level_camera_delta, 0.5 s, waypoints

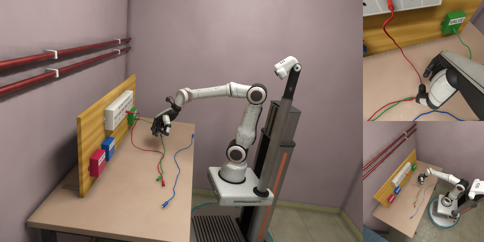R -59 655 1359, -5 85 -53, -70 34 62, 13, tips 24 42 154, 25 91 156, 9 62 105, -14 57 94, -30 55 85. Base. Camera 757, 4 37 93, 99 -12 0

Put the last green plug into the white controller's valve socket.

R535523318515445523499t500500500i499500500m500500500r500500500l500500500 B500500500
